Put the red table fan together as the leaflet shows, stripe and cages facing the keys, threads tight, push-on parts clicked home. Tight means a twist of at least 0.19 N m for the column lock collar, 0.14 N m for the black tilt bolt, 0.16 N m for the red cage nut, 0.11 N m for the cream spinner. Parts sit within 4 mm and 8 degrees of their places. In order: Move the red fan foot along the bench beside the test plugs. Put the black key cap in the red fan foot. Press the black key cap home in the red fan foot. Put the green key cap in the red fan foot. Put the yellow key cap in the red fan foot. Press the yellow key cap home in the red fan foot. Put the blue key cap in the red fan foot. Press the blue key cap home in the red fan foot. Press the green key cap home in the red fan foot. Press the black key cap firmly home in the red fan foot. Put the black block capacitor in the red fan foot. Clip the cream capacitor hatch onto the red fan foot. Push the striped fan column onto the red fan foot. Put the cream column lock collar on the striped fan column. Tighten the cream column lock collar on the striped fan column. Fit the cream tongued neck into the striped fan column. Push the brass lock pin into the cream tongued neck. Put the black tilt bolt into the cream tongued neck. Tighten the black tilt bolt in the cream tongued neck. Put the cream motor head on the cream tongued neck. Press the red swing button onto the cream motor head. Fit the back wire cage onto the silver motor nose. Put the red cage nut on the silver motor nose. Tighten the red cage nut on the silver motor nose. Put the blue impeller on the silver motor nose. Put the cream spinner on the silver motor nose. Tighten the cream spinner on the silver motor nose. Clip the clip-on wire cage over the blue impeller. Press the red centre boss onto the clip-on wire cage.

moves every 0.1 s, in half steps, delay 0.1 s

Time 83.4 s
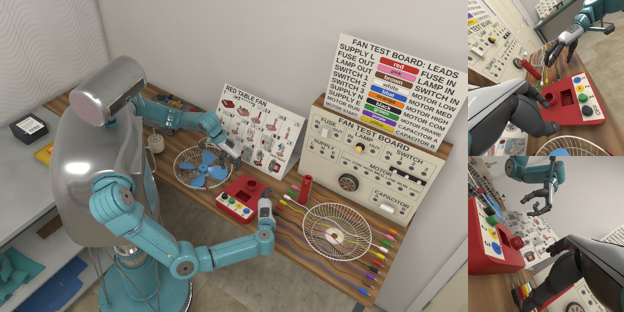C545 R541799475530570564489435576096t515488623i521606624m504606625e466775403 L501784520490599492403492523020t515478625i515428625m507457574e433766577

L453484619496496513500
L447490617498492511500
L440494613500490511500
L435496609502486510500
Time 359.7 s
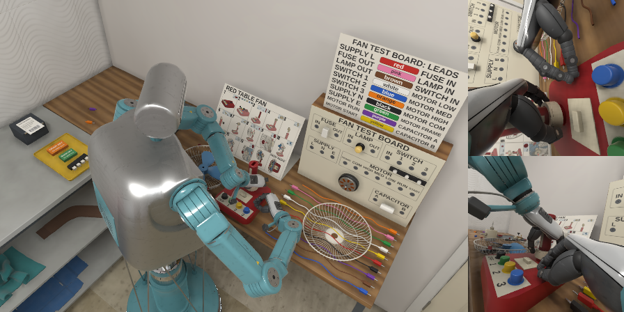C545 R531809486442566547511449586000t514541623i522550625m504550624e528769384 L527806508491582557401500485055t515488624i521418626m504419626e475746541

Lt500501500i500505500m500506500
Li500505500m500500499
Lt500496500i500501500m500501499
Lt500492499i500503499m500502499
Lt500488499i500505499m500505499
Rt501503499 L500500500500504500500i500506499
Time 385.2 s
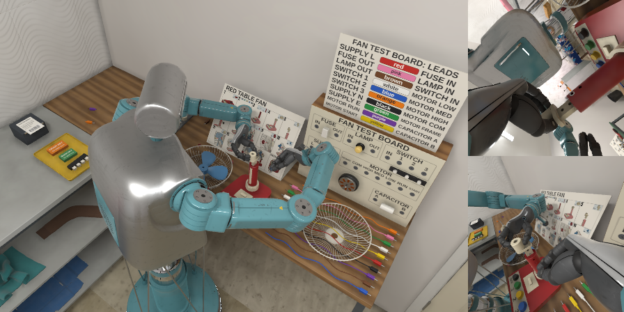C545 R545767498425563480495525597000t515541624i521550626m504549625e553734420 L523763508558503418582501558021t515472624i521436625m503435625e447748567

hold
Rt501503499i500498499
L500502500
Rt501503499 L500510500
L500520500
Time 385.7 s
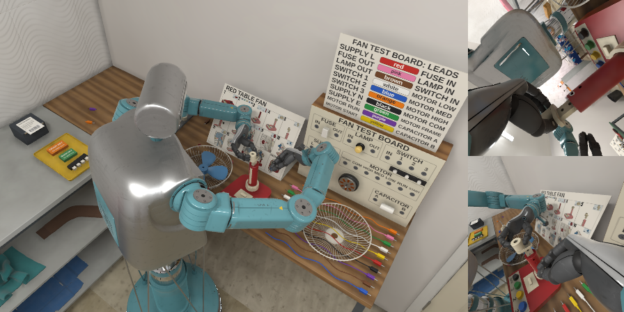C545 R545767498425563480495525597000t515541624i521551626m504550625e553734420 L523763509558503418582501558021t515472624i521436625m504435625e447749567

L500524500
L500524500
L500522500
L500520500
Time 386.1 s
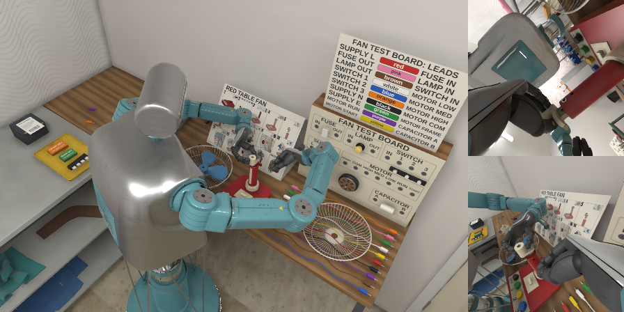C545 R545767498425563480495525597000t515541624i521551626m504550625e553734420 L523768509558503418582501558021t515472624i521436625m504435625e448751566

L500514500
L500506500
L500502500
hold
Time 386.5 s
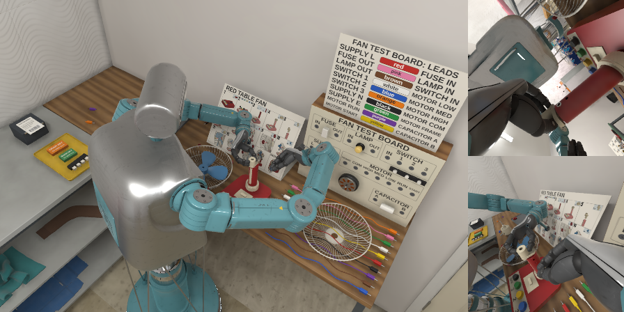C545 R545767498425563480495525597000t515541624i521551626m504550625e553734420 L523770509558503418582501558021t515472624i521436625m504435625e448751565

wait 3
L500504500
L500508500
L500510500
L500510500
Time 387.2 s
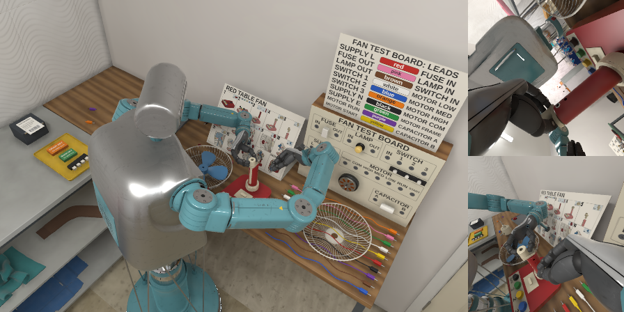C545 R545767497425563480495525597000t515541624i521551626m504550625e553734420 L523771509557503418582500558021t514472624i521436625m503435625e448752565

L500510500
hold
hold
L500504500
L500498500
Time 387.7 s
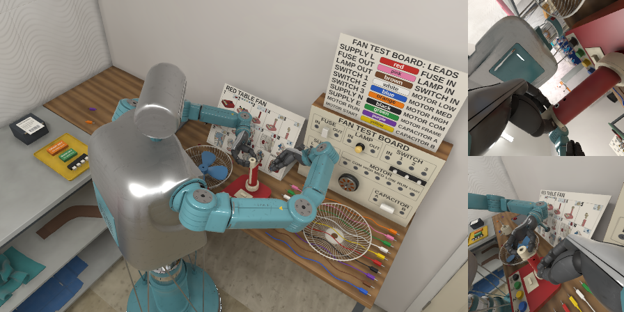C545 R545767497425563480495525597000t515541624i521551626m504550625e553734420 L523771508558503418582501558021t514472624i521436625m503435625e448752565

L500496500
Lt503481494m501507498
hold
hold
L500498500
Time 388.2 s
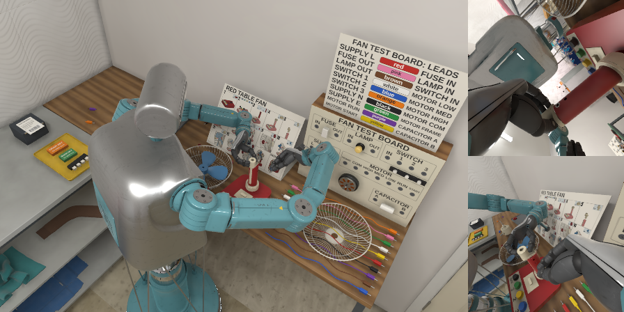C545 R545767498425563480495525597000t515541624i521551626m504550625e553734420 L523771509558503418582501558021t516472624i521436625m504435625e448752565

hold
hold
L499498499
L499496499
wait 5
L500498500
L500500500t500485496i499507498m500505498
Lt500495499i500502499m500502499
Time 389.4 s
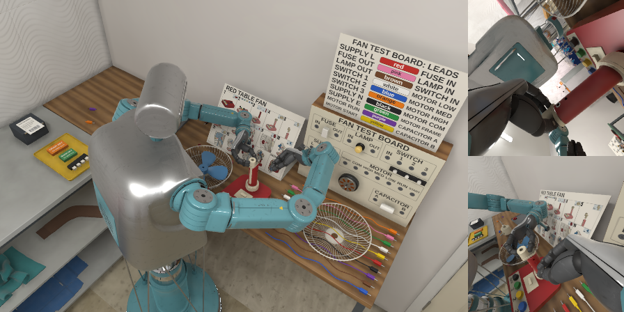C545 R546767498425563480495525597000t515541624i521551626m504550625e553734420 L523771509557503418582500558021t516472624i521436625m504435625e448752565

Lt500501500i500499500m500499500
Lt500501500i500499500m500499500
Lt500501500i500498500m500498500
L500502500t500502500i500498500m500498500
Lt500505500i500495500m500493500
Lt499508500i500492501m500492500
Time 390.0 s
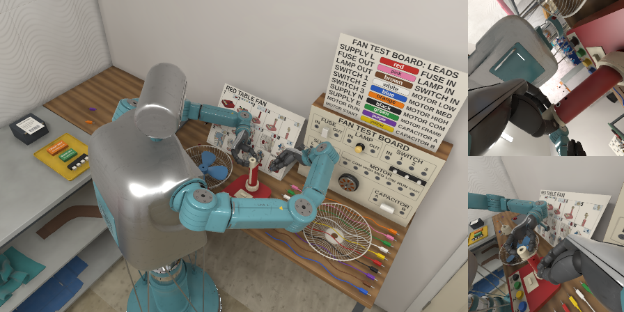C545 R545767498425563480495525597000t515541624i521551626m504550625e553734420 L523771509558503418582501558030t516476624i521432625m504431626e448752565

Lt499506500
Li500496500
hold
hold
hold
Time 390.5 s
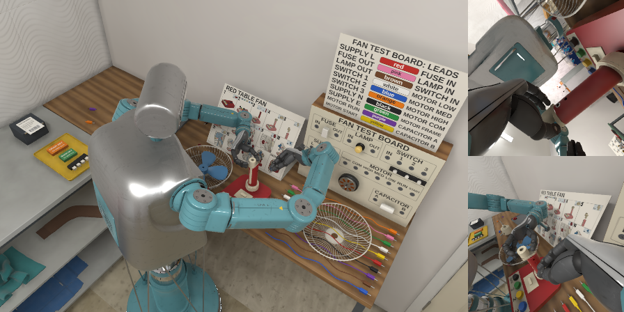C545 R545767498425563480495525597000t515541624i521551626m504550625e553734420 L523771509558503418582501558042t515482624i521425625m504425626e448752565

hold
Rt501501499i500501500
Rt500490502i501515503m501494493
Rt500473504i501531504m502488475
Rt498456500i496541500m502492459
Rt501464499i495538496m501500463
Rt501473496i495524495
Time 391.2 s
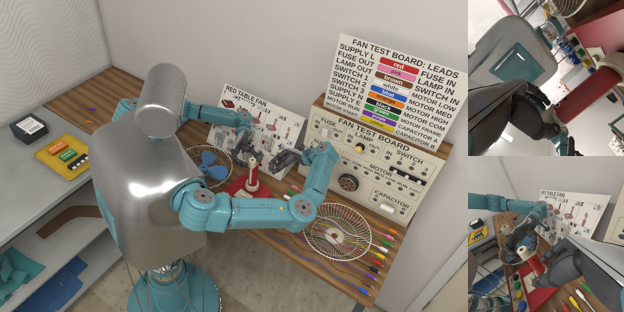C545 R545767498425563480495525597040t514508627i520588628m506538589e553734420 L523771509558503418582501558042t515482624i521425625m504425626e448752565

Rt501486497i496512497
Rm500502497
Rt500497499m500502497
R505498491497504497500t500508501i499495501 L492500512
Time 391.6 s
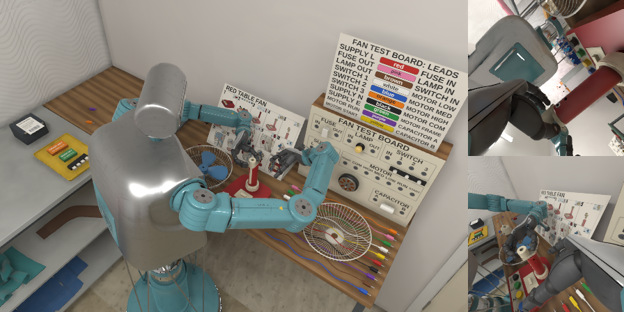C545 R545767498425563480495525597070t515489623i515604624m506543576e553734420 L523771509558503418582501558042t515482624i521425625m504425626e448752565

R517492475495514490500t500511501i500490501 L476498532
R530486462495524482500t500514501i500488501 L466498542501500499500t500505500i500495500m500495500
R535484453490532475500t500512500i500492499 L466498540503502497500
R535484450487536472500t500511500i500492499 L474500528511506491500
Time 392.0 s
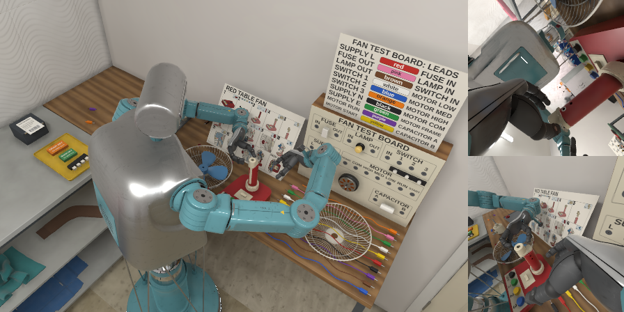C545 R550765492429569487510528595051t515502625i515591626m506544574e555731407 L518771515558504418582500558047t515484624i521422625m504422626e442751569

R532482453490536472500t500512500i500490500 L481502515521510484500
R525484458492532476500t500512500i500488500 L486502506526512478500
R518486465494524483500t500510500i500488500 L487500505529514478500
R513490477495514490500t500509500i500488500 L489500503526514480500
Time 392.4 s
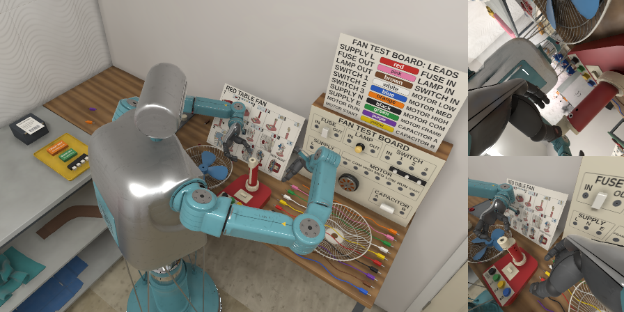C545 R557762483441581498539531587030t515516625i515579626m506544574e554725393 L514771518552509415584481550051t515487624i521420625m504420626e441746572

R507496490497506494500t500508500i500495500 L492500503519510485500
Rt500502500i500494500 L494500503511506491500
Rt500504500 L497500500507502495500
Rt500503499i500495499 L499500499
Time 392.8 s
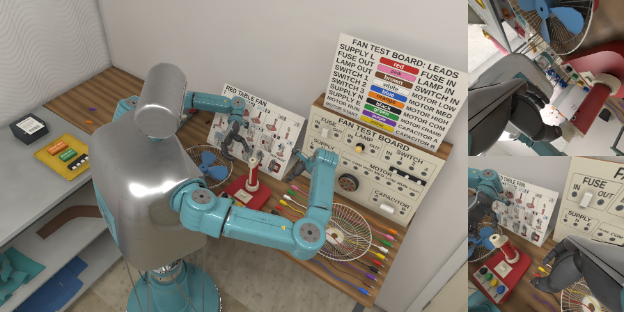C545 R558761481444583499544530585018t515523625i515570626m506544574e554725391 L512771519548515414585467541052t515487624i521420625m504420626e440744573

Rt500502500i500498500
Rt500501500
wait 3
B500501502
B500503508
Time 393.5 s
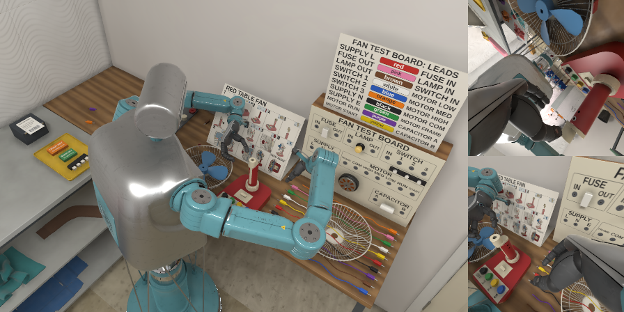C545 R558761481444583499543531585015t515526625i515567626m506544574e554725392 L512771519548516414585466541052t515487624i521420625m504420626e440744573

B501506516
B502508525
B503511534
B503513542
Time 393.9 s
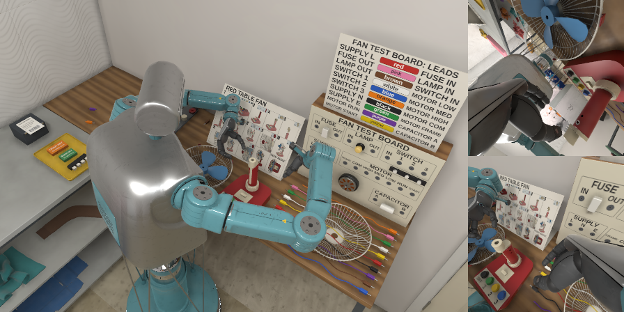C545 R555761491444583495538530587015t515526625i515567626m506544574e557725404 L507771526553516417582466546052t515487624i521420625m504420626e429744577

B503516548
B503518555
B503520561
B504522567
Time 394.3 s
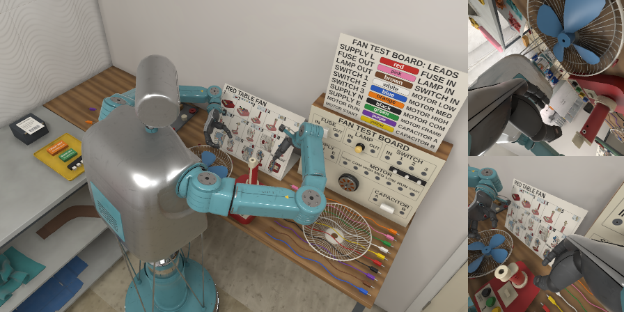C545 R544761516446583486524531592015t515526625i515567626m506544574e560725432 L491771543566516427574466559052t515487624i521420625m504420626e405744581

B504523571
B504524574
B504525577
B505526579
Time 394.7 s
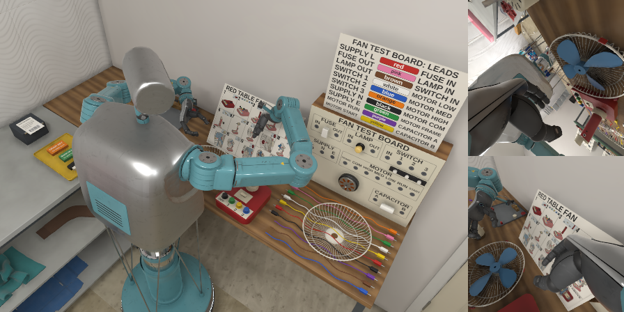C545 R522762548450583475502531595015t515526625i515567626m506544574e555725471 L464771562581516443558466574052t515487624i521420625m504420626e371744580

B505526579
B504526579
B504525578
B504525576
